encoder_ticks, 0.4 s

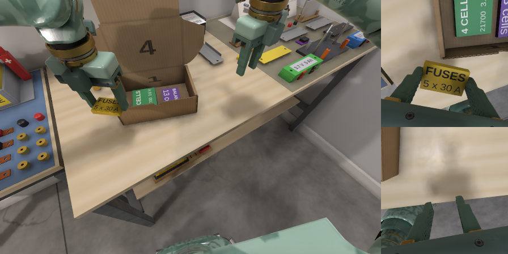R joints 105 47 -72 101 145 -137 81, 535 -243 148, -1 0 -100, 42 -91 0, 38. L joints 129 30 -108 104 138 -97 79, 509 118 121, -1 0 -100, -33 -94 0, 69. Torso joints 188. Base. Camera 207 -16 408, 55 -13 -82, -22 -98 0
3244,2578,1224,3194,3694,491,2972,38,3515,2391,825,3228,3620,948,2943,69,188,0,0,2048

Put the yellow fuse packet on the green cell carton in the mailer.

3243,2578,1225,3194,3694,492,2972,38,3472,2204,804,2920,3659,939,3000,67,188,0,0,2048
